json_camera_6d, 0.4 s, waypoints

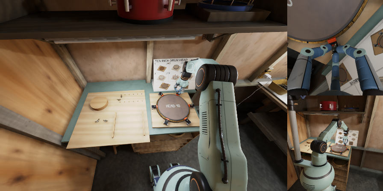R 317 -38 862, -1 65 76, -14 -76 64, 13, tips 0 -18 146, 10 6 144, -11 8 144. Base. Head -5 50. Camera 708, 0 -64 -77
{"arm": {"position": [0.317, -0.038, 0.862], "rotation": [-0.990, 0.101, -0.095, -0.138, -0.757, 0.639], "gripper": 0.013, "thumb": [0.000, -0.018, 0.146], "index": [0.010, 0.006, 0.144], "middle": [-0.011, 0.008, 0.144]}, "base": [0.000, 0.000, 0.000], "head": [-0.088, 0.872]}

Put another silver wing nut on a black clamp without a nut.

{"arm": {"position": [0.316, -0.042, 0.866], "rotation": [-0.990, 0.103, -0.096, -0.140, -0.756, 0.640], "gripper": 0.043, "thumb": [0.000, -0.031, 0.147], "index": [0.025, 0.015, 0.146], "middle": [-0.025, 0.015, 0.146]}, "base": [0.000, 0.000, 0.000], "head": [-0.086, 0.872]}
